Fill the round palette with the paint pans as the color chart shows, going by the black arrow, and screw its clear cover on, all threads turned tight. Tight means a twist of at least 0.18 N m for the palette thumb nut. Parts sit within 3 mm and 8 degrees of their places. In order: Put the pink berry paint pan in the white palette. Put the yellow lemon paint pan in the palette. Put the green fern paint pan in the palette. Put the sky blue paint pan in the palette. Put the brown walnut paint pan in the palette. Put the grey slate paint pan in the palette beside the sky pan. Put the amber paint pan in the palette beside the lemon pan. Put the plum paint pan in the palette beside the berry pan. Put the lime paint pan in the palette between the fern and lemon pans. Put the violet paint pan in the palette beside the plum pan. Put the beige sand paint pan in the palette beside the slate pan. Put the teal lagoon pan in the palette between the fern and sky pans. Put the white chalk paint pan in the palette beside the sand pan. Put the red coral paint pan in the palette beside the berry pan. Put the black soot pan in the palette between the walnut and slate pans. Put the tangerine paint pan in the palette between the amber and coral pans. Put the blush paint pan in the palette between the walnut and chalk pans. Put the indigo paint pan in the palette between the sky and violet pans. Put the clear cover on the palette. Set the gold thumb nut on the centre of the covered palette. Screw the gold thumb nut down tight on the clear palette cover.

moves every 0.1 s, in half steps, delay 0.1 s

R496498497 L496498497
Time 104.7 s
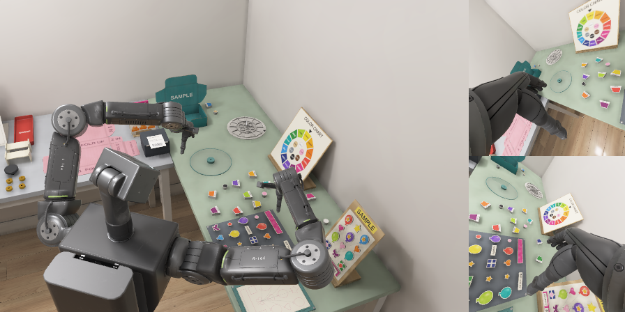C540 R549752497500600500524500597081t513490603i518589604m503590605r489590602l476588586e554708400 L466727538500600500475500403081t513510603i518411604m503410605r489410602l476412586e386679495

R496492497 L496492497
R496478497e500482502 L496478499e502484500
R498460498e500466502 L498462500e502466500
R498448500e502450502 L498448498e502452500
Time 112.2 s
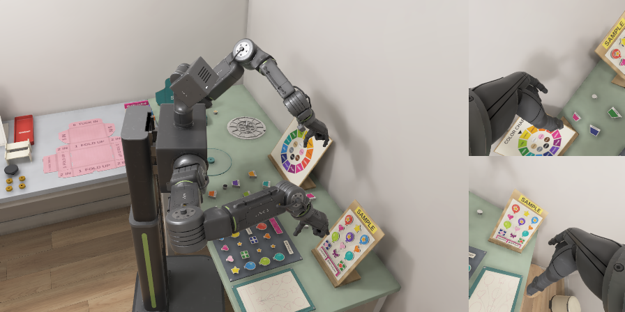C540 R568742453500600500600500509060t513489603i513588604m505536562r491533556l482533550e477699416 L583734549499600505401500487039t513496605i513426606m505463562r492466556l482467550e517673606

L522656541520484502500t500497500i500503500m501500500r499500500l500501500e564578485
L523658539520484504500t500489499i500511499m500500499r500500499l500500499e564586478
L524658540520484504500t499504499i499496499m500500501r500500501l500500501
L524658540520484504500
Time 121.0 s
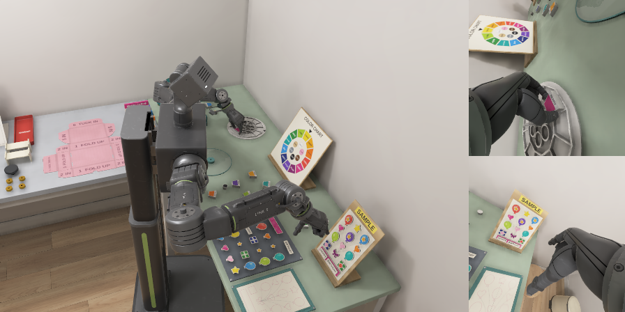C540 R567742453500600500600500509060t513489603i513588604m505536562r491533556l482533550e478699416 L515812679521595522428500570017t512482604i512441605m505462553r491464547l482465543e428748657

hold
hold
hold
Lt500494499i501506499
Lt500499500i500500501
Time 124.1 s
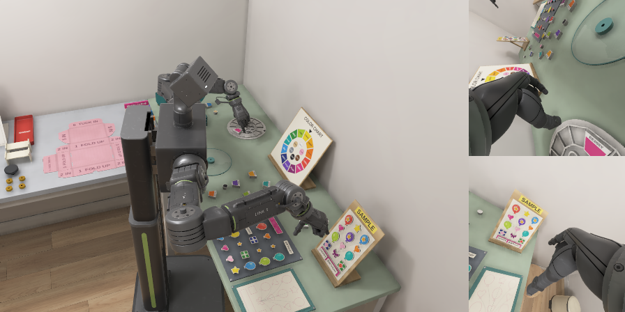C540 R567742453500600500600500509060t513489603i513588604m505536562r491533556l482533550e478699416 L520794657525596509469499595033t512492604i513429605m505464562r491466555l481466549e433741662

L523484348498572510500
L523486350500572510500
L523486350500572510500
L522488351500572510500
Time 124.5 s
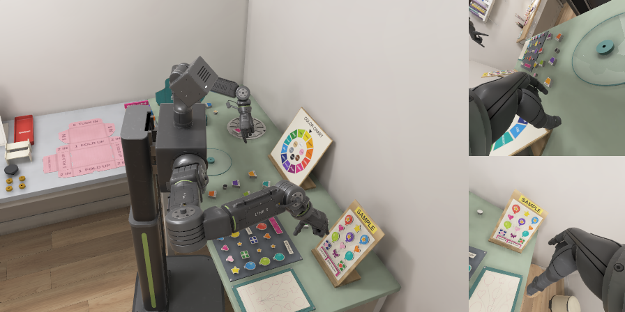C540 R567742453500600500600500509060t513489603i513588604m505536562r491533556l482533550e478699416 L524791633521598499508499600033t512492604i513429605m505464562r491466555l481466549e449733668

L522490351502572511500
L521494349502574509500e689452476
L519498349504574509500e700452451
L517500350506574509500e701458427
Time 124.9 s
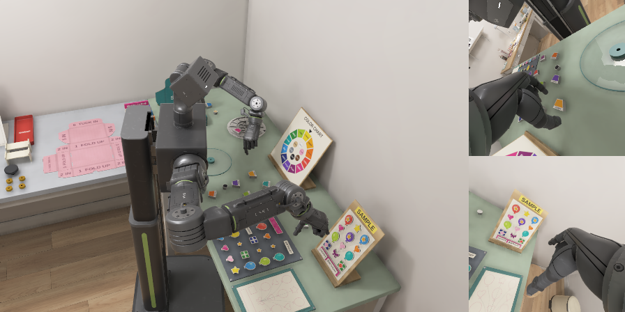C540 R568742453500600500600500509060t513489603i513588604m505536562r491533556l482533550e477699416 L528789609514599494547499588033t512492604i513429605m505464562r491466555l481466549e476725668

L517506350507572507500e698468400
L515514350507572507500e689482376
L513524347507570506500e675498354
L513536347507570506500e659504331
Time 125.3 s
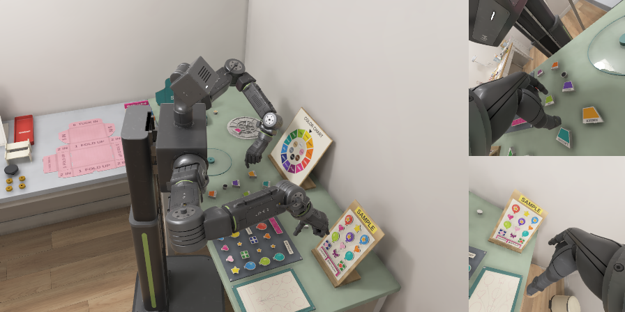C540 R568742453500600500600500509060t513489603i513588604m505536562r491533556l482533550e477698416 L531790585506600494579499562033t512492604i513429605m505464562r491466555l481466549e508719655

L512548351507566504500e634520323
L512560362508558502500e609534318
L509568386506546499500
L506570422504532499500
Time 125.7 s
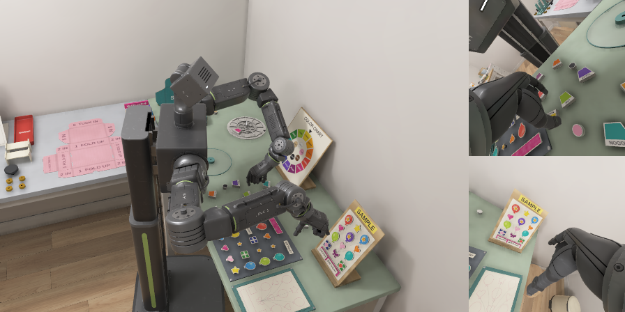C540 R568742453500600500600500509060t513489603i513588604m505536562r491533556l482533550e477699416 L534797562500600498596500529033t512492604i513429605m505464562r491466555l481466549e532722628

L501558455502518498500
L500536482
hold
hold
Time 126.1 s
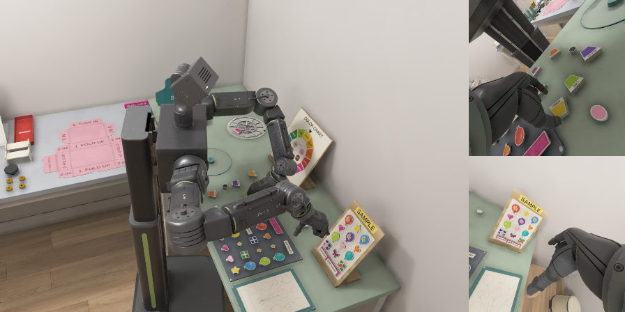C540 R568742453500600500600500509060t513489603i513588604m505536562r491533556l482533550e477699416 L535807551500600500599500515033t512492604i513429605m505464562r491466555l481466549e538729613

hold
hold
hold
hold
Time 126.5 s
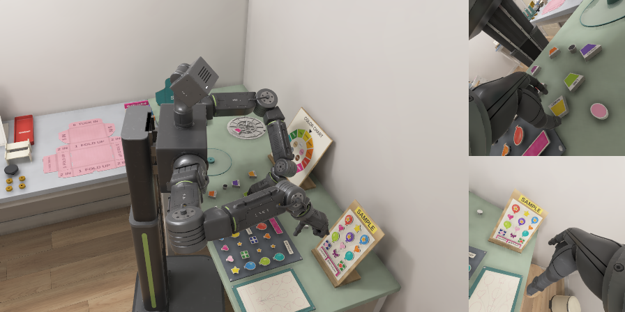C540 R568742453500600500600500509060t513489603i513588604m505536562r491533556l482533550e477699416 L535808551500600500599500515033t512492604i513429605m505464562r491466555l481466549e538729613

hold
L497500504
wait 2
L499512506500502500500t501494500i500505500l501501501
L501524506
L501532506t500495500i500505500
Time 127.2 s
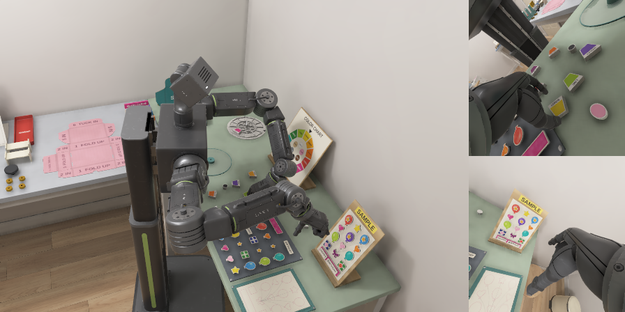C540 R568742453500600500600500509060t513489603i513588604m505536562r491533556l482533550e477699416 L535808551501600500599499515032t512491604i513430605m505464562r491466555l482467549e538729613

L501532504t500496500i500505500
L499524504t500497500i500505500e502512490
L498516502t500496500i500505500
L498508502i500505500
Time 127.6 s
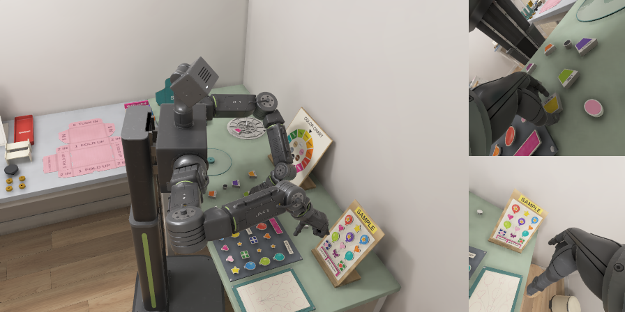C540 R568742453500600500600500509060t513489603i513588604m505536562r491533556l482533550e477699416 L535813552500600500599500514023t513485604i513436605m505464562r491466556l482467550e538733612

Lt500496500i500505500
Lt500496500i500505500
Lt500499500i500502500
Lt500495499i500506498r500500499l500500499
Lt500491498i501510497m500500497r500500497l500500498
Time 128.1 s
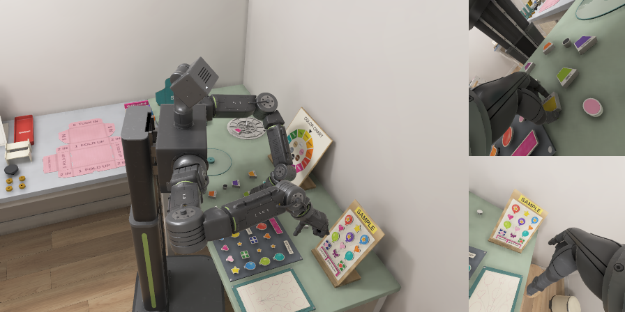C540 R568742453500600500600500509060t513489603i513588604m505536562r491533556l482533550e477699416 L535814552500600500599500514018t513483605i513441606m505464562r491466556l482467550e538733612

Lt501488498i502512497l501500498
Ll501500498
L498488502t501488498m500500497r500500498l501499498
L497470504r500500498
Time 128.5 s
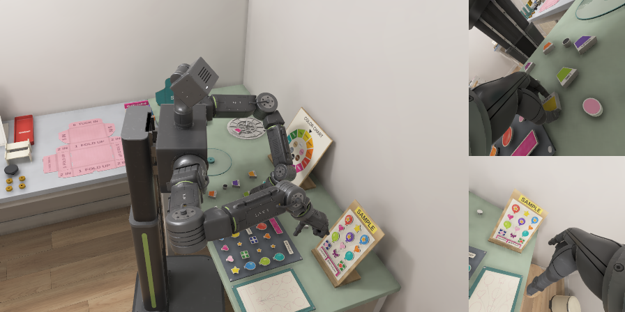C540 R568742453500600500600500509060t513489603i513588604m505536562r491533556l482533550e477699416 L535814552500600500599500514016t513482604i513442605m505464559r491467553l483467548e538733612

L499452514500490502500i501512497m500500497r500500498l500500498
L503438535500472502500
Re502498500 L507436565500454500500m500500497r500500498l500500498e467454593
L509442596500440500500e446454622
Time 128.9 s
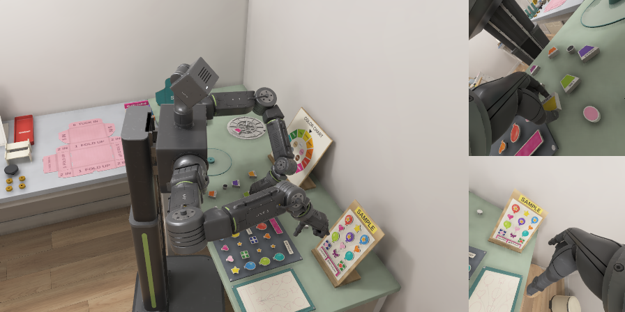C540 R568742452500600500600500509060t513489603i513588604m505536562r491533556l482533550e477699416 L536807555500600500598500522016t513482604i513442605m505464556r492467551l482467546e537729616

L510454619500432500500e427460636
L509468635500428502500m500499499r500499498l500499499e408470640
L508478640500428502500e395482634
L507486642500428502500
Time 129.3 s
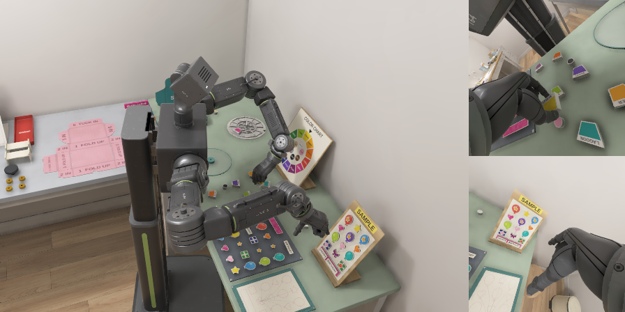C540 R568742453500600500600500509060t513489603i513588604m505536562r491533556l482533550e477699416 L538800574500600500582500557017t513482604i513442605m505463554r492466549l482466544e526722637

L507488642500428500500e375512611
L507492644502428500500m500500499r500499499l500499499
L507494642502428500500
L508494640502426500500
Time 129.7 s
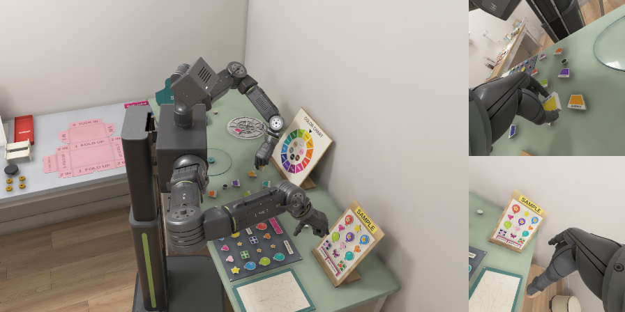C540 R568742453500600500600500509060t513489603i513588604m505536562r491533556l482533550e477699416 L539798597500600499553500585017t513482604i513442605m505463553r492465548l482465543e506723656

L507496636502424500500
L506496632502422500500
L506496630502420502500e396510530
L506496628502420500500
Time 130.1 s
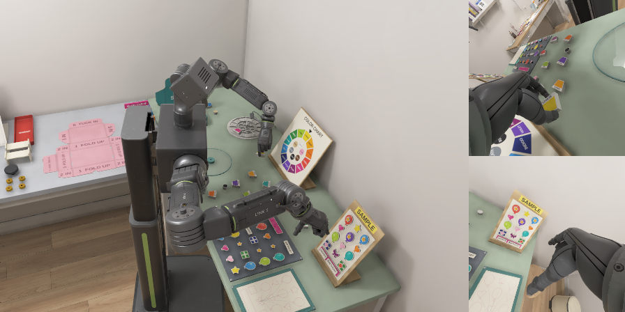C540 R568742453500600500600500509060t513489603i513588604m505536562r491533556l482533550e477699416 L541797619500600500512500599017t513482604i513442605m505463552r492465547l482465543e485726666

L504498628502420500500
L504500628502420500500
L506500630500420500500
L507502634502422500500
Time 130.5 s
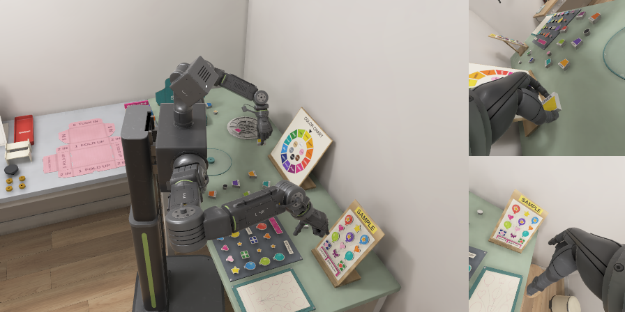C540 R568742453500600500600500509060t513489603i513588604m505536562r491533556l482533550e477698416 L542797640499600500467500595017t513482604i513442605m505463552r492465547l482465543e470727669

L507504636502422500500
L506508638502424500500
L507512636502424500500
L507518634502424500500
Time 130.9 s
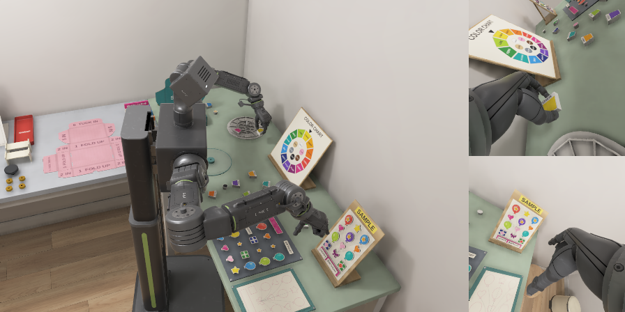C540 R568742453500600500600500509060t513489603i513588604m505536562r491533556l482533550e477698416 L543798662499600499430500572017t513482604i513442605m505463552r492465547l482465543e461729669

L507526626502424498500
L507538614502428498500
L504550589504440499500
L503558556502460500500
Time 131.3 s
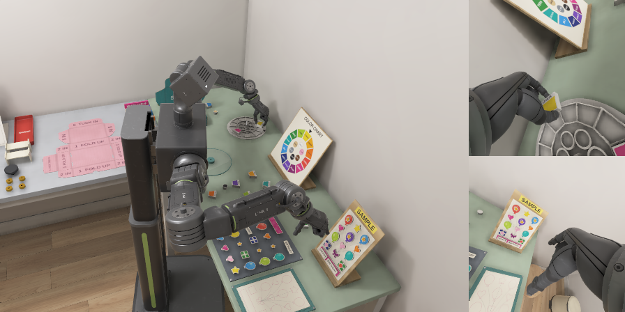C540 R568742453500600500600500509060t513489603i513588604m505536562r491533556l482533550e477698416 L544803682499600498407500537017t513482604i513442605m505463552r492465547l482465543e460729669

L502552529502478500500
L502534511502490500500
hold
Lt502488497i501511497r500499499
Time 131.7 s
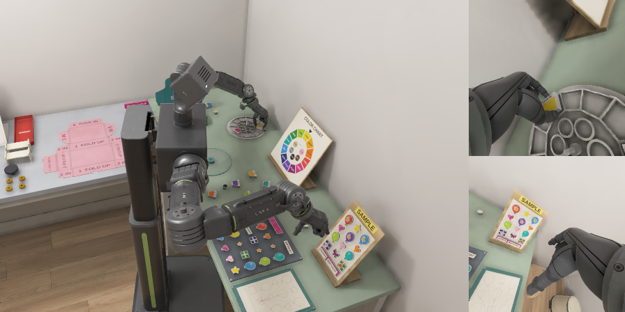C540 R568742453500600500600500509060t513489603i513588604m505536562r491533556l482533550e477698416 L544811688499600499403499524017t513482604i513442605m505463552r492465547l482465543e465730669

hold
hold
hold
hold
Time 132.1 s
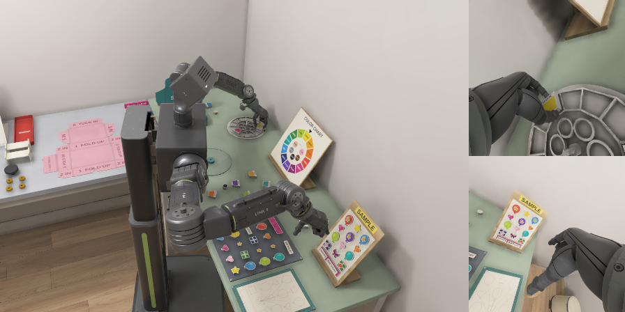C540 R568742453500600500600500509060t513489603i513588604m505536562r491533556l482533550e477698416 L544811688499600499403499524017t514481604i513442605m505463552r492464547l482465543e465730669

L498498498
L499498496
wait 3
L498500500500502500500
L498502502500504500500
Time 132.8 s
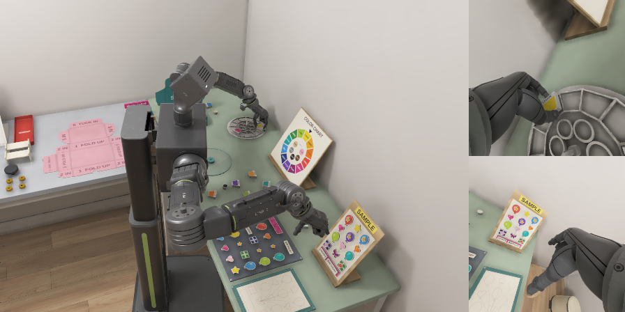C540 R568742453500600500600500509060t513489603i513588604m505536562r491533556l482533550e477698416 L544811688499600499403499524017t514481604i513442605m505463552r492464547l482465543e465730669

L498506502
L498508500
L498510498t500489498
L498510500
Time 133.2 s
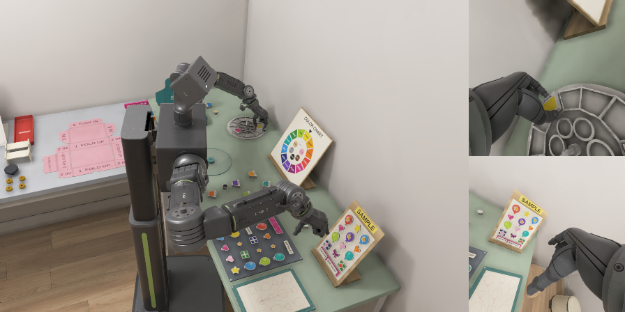C540 R568742453500600500600500509060t513489603i513588604m505536562r491533556l482533550e477698416 L544812688498600499403499525017t514481604i513442605m505463552r492464547l482465543e466730669

hold
hold
L498500500
hold
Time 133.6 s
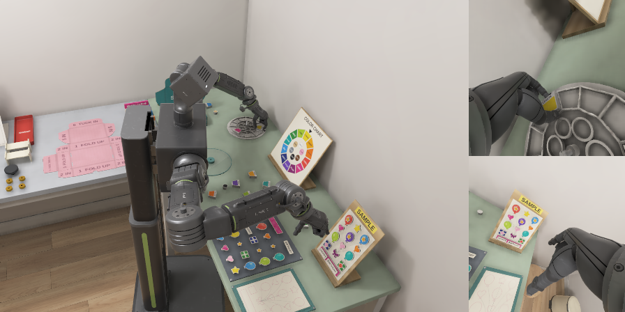C540 R568742453500600500600500509060t513489603i513588604m505536562r491533556l482533550e477698416 L544813688499600499403499525017t513482604i513442605m505463552r492464547l482465543e467730669

hold
Lt500494499i501505499
Lt500499500i500500501
Lt500501500i500499500
Lt500502500i500499500
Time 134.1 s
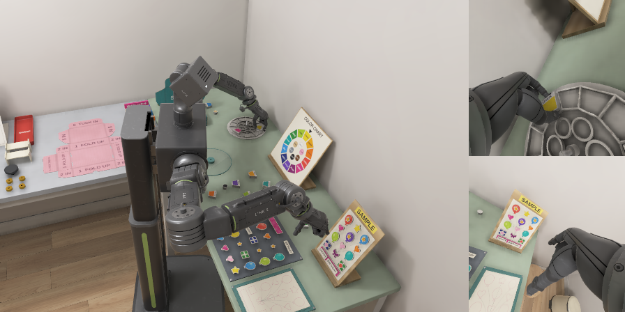C540 R567742453500600500600500509060t513489603i513588604m505536562r491533556l482533550e477698416 L544813688499600499403499525019t513483605i513440605m505463552r492464547l482465543e467730669

Lt500502500i500498500
Lt500503500i500497500
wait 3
Lt500502500
hold
hold
L498494500t500503500
L498490500
L498482500
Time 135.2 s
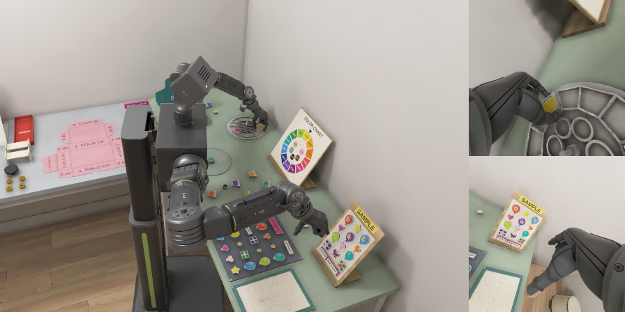C540 R568742453500600500600500509060t513489603i513588604m505536562r491533556l482533550e477698416 L544813688498600499403499525022t513485604i513437605m505463552r492464547l482465543e467730669

L498476500m500500501r500500501l500500501
L497466493t500499500m500501505r500501503l501502502
L500456482500502498500i500499500m500501507r500503504l501503503
L499446455500508498500m500501507r500502505l500501503
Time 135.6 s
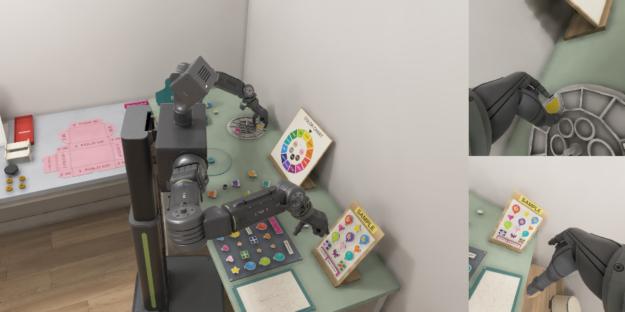C540 R568742453500600500600500509060t513489603i513588604m505536562r491533556l482533550e477698416 L544810688498600499403499525025t513487604i513437605m505463554r492464548l482465544e465730669

L500438420500514500500m500500505l500500502
L500436390500520500500l500500502
L503438368500524500500r500500502
L507446355500528500500t499499500m500500501
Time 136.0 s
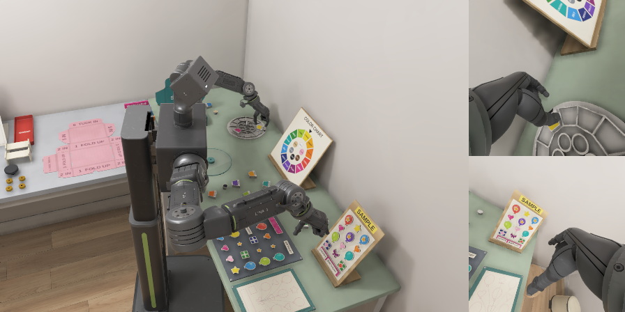C540 R567742453500600500600500509060t513489603i513588604m505536562r491533556l482533550e477698416 L545801677499600500405499531024t513486604i513436605m505464561r492466552l482467547e458729669

L511458347500530500500r500500502l500500501
L516470344498534500500l500500501
L520484341498536500500l500500501
L527494340498538500500r500500501l500500501
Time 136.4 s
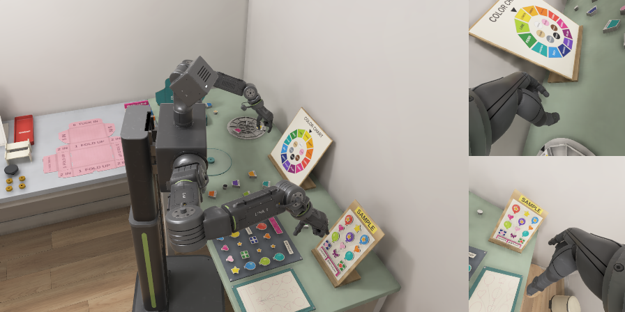C540 R567742453500600500600500509060t513489603i513588604m505536562r491533556l482533550e477698416 L547794654499600501411499546023t512486604i513436605m505464562r492467554l482467548e457728669

L531504341498540500500l501500501
L532508343498542500500l501500501
L534510344498542500500e615500487
L536510346498542500500l500500501e627496477
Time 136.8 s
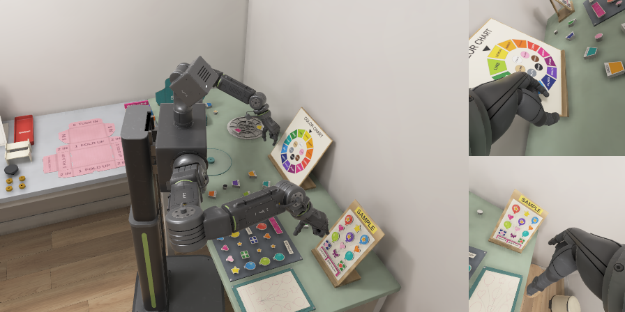C540 R568742453500600500600500509060t513489603i513588604m505536562r491533556l482533550e477698416 L552793628499600501423499564023t512485604i513436605m505464562r492467555l482467549e469728669

L538510346498540500500
L540506347500540500500
L540504347500540498500
L540500347498540498500
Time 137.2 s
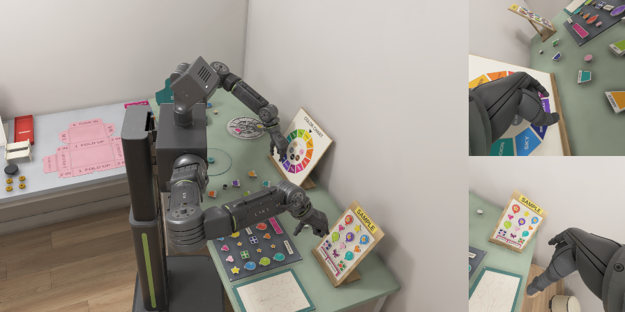C540 R568742453500600500600500509060t513489603i513588604m505536562r491533556l482533550e477698416 L559795604499600501440499580023t512485604i513436605m505464562r492467555l482467550e490728665

L540496347498538498500e626504422
L542494345498538500500e625504407
L542492345498536500500e619504396
L542492345498536500500
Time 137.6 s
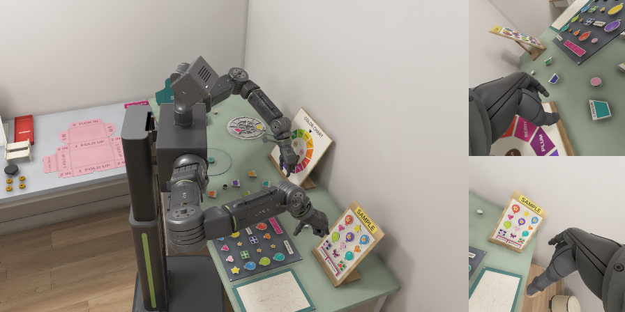C540 R568742453500600500600500509060t513489603i513588604m505536562r491533556l482533550e477698416 L566795579500600501459499591023t512485604i513436605m505464562r492467555l482467550e511728653

L542494347498534498500
L541502349498534498500
L539516349498536498500e578538359
L536532356498534498500e564544356
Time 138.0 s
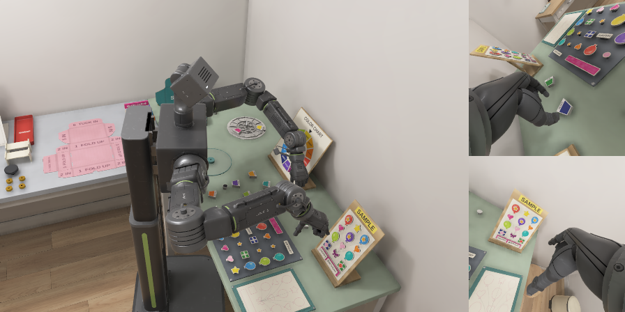C540 R568742453500600500600500509060t513489603i513588604m505536562r491533556l482533550e477699416 L573795554500600501478499598023t512485604i513436605m505464562r492467555l482467550e528731634

L532548366498534498500e549554353
L526558393498528500500
L517562428498518500500
L508554463498510498500
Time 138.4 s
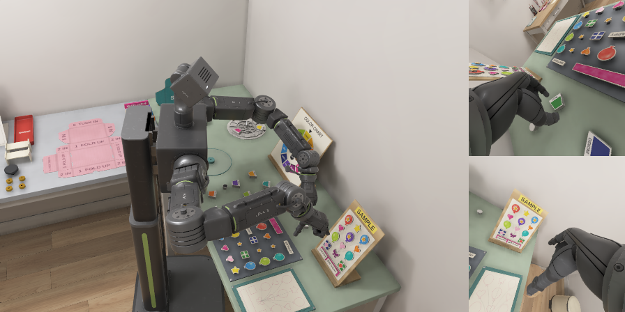C540 R568742452500600500600500509060t513489603i513588604m505536562r491533556l482533550e477698416 L579801531500600501498499600023t512485604i513436605m505464562r492467555l482467550e537739611

L503534486498504498500
hold
L500504502
hold
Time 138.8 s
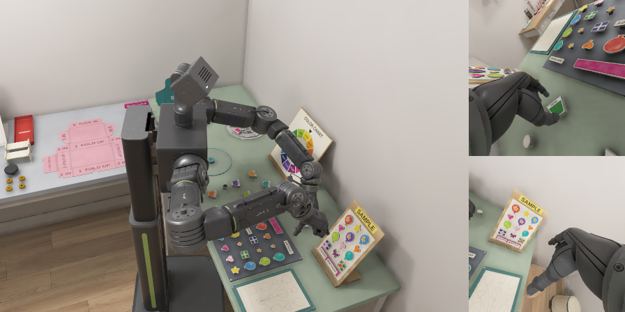C540 R568742453500600500600500509060t513489603i513588604m505536562r491533556l482533550e477698416 L580808526500600500502500600023t512485604i513436605m505464562r492467555l482467550e537744604

hold
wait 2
L497498504
L497498505
hold
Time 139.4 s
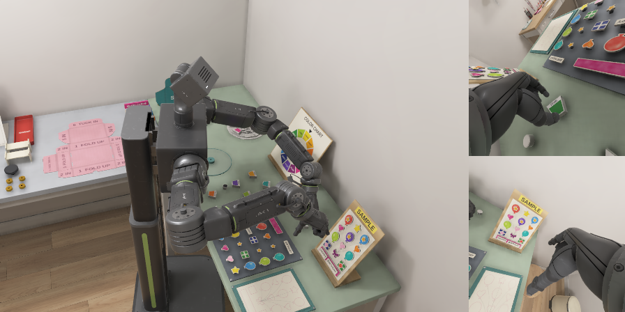C540 R568742453500600500600500509060t513489603i513588604m505536562r491533556l482533550e477698416 L580808526500600500502500600023t512485604i513436605m505464562r492467555l482467550e537744604

hold
hold
hold
L500510502t500502500i500498500
L500520502
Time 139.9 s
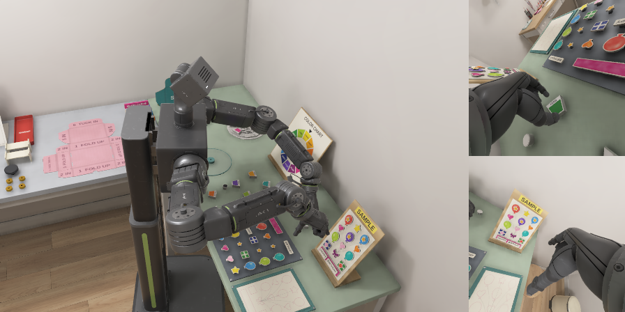C540 R568742453500600500600500509060t513489603i513588604m505536562r491533556l482533550e477698416 L580808527500600500502500600023t512485604i513436605m505464562r492467555l482467550e537744605

L500528502i500498500
L498528502
L498522502
L498514502
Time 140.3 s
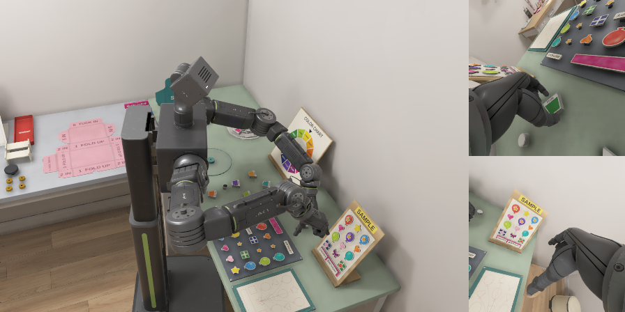C540 R568742453500600500600500509060t513489603i513588604m505536562r491533556l482533550e477698416 L581812527500600500502500600025t512487604i513434605m505464562r492467555l482467550e537747604

hold
hold
L498500502
hold
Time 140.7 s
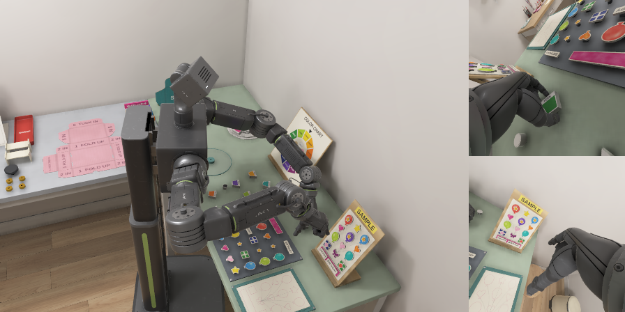C540 R568742453500600500600500509060t513489603i513588604m505536562r491533556l482533550e477698416 L581814527500600500502500600026t512487604i513434605m505464562r492467555l482467550e536748603

hold
Lt500495500i500505500
hold
Lt500495500i500505500
Lt500496500i500505500
Lt500496500i500505500
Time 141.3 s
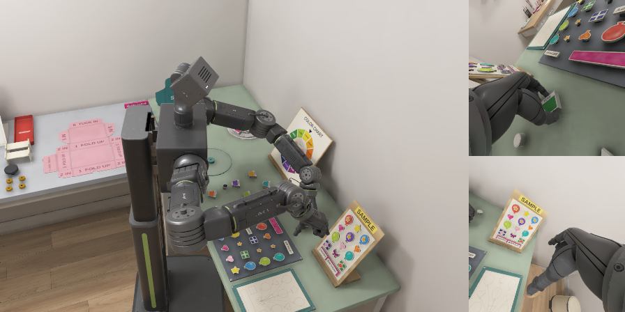C540 R568742453500600500600500509060t513489603i513588604m505536562r491533556l482533550e477698416 L581814527500600500502500600019t512483604i513439605m505464562r492467555l482467550e536748603

Lt501500500i500501500
Lt501496499i501505499l500500499
Lt501491498i501509498m500500498r500500498l500500498
Lt500488497i501511497m500500497l501500498
Lr500500497l501500498
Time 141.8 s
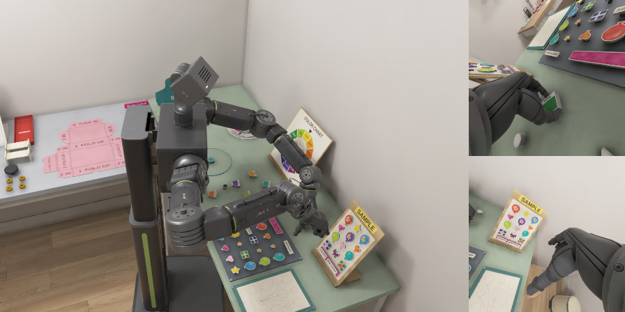C540 R568742453500600500600500509060t513489603i513588604m505536562r491533556l482533550e477698416 L581814527500600500502500600017t513482604i513441605m505464562r492467555l482467549e536748603

Lt500488497i501512497m500500497l501500498
Lt501488498m500500497r500500498
Lr500500498l500500498
Lm500500497r500500498l500500498
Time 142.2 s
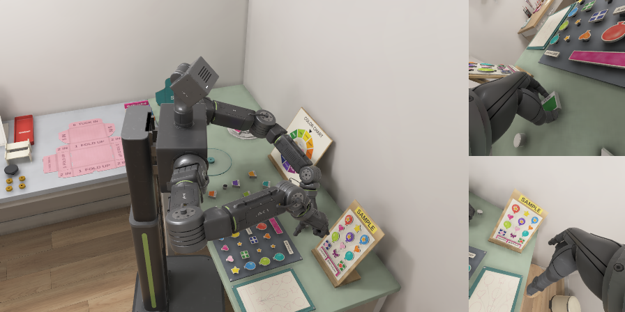C540 R568742453500600500600500509060t513489603i513588604m505536562r491533556l482533550e477698416 L581814527500600500502500600016t512481604i512441605m506464558r492467552l483467547e536748603

hold
L498496502m500500497r500500498l500500498
L498484502
L498462502
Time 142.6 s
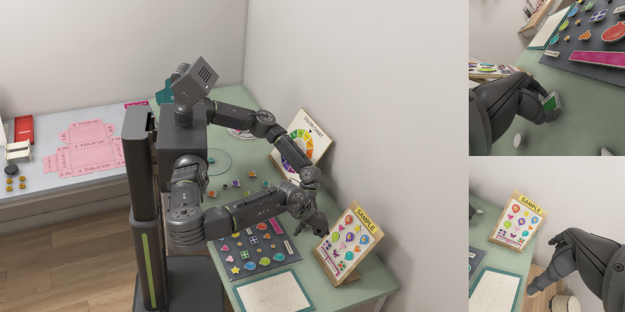C540 R568742453500600500600500509060t513489603i513588604m505536562r491533556l482533550e477698416 L581814527500600500502500600016t512481604i512441605m506464555r492467550l482467545e536748603

L498436502m500499499r499499499l500499499e510464510
L498414502e511448515
L497418504e509450514
L497444504e507466507
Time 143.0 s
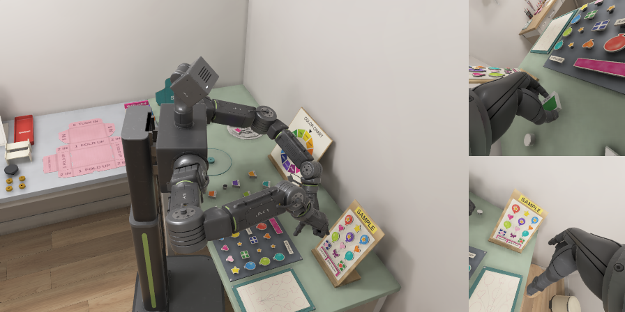C540 R568742453500600500600500509060t513489603i513588604m505536562r491533556l482533550e477698416 L581806527501600500502500600016t512481604i512441605m506463553r492466548l482466544e537743605

Lt500488497m500499500r500499499l500499499
hold
hold
hold
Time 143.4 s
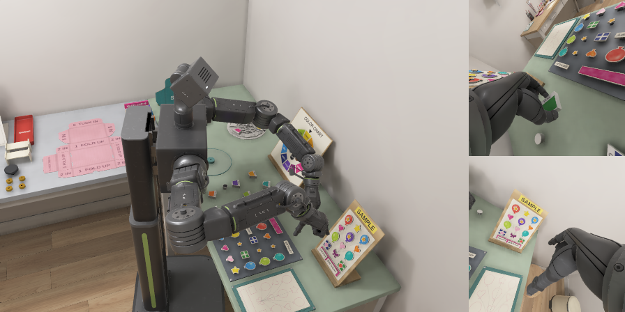C540 R568742453500600500600500509060t513489603i513588604m505536562r491533556l482533550e477699416 L581799527500600500502500600017t512481604i512441605m506462553r491465548l482465543e538739607

B496502505
B485507519
B470513538
L490494508498500500500 B459517551
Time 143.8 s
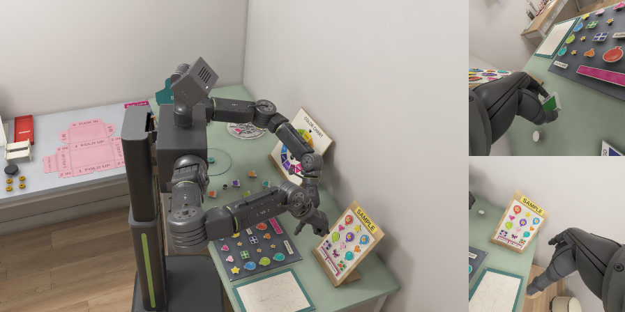C540 R568743455499600500599501511060t513489603i513588604m505536562r491533556l482533550e477699417 L579800530500600501500499600017t512481604i512441605m506462553r492465547l482465543e534739610

B456518554
B462515547
B475510531
B491504513
